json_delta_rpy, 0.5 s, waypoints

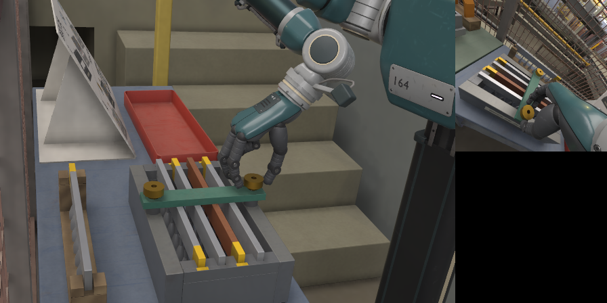R 420 -35 122, 0 1 -100, 94 -35 0, 35, tips 17 22 124, 24 72 125, 6 72 126, -10 43 56, -22 42 51. Base. Camera 968 573 549, -57 -70 -43, -80 59 10

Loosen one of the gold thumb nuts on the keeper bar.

{"arm": {"position": {"x": -1.0, "y": 1.3, "z": 0.0}, "rotation": {"roll": -0.2, "pitch": 0.2, "yaw": -68.5}, "thumb": {"thumb_x": -1.0, "thumb_y": -0.4, "thumb_z": 0.0}, "index": {"index_x": 0.0, "index_y": -0.5, "index_z": -0.5}, "middle": {"middle_x": 0.0, "middle_y": 0.2, "middle_z": 0.0}, "ring": {"ring_x": 0.1, "ring_y": -3.2, "ring_z": 9.0}, "little": {"little_x": 1.0, "little_y": -2.1, "little_z": 7.4}}, "base": {"forward": 0.0, "left": 0.1, "turn_left": 0.0}}
